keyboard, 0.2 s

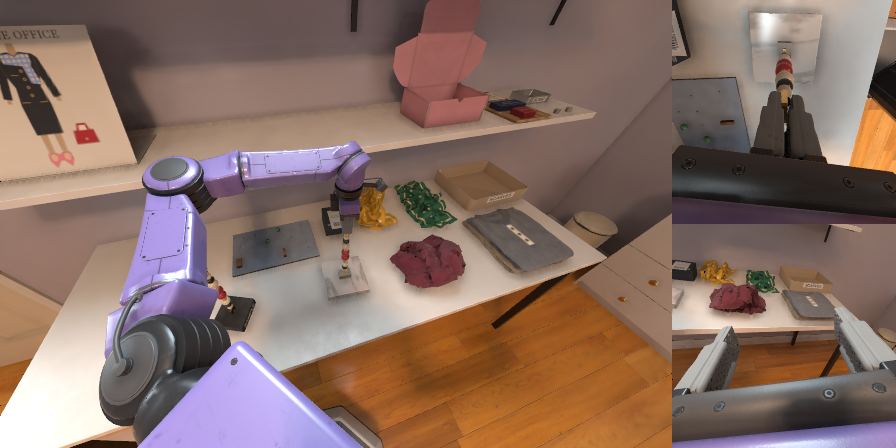R 530 385 -117, 3 12 99, 92 -38 2, 94. L 31 466 451, 0 100 0, 7 0 -100, 9. Head 34 45. Camera 1544, 0 71 71, 100 0 0

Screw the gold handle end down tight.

L> z13
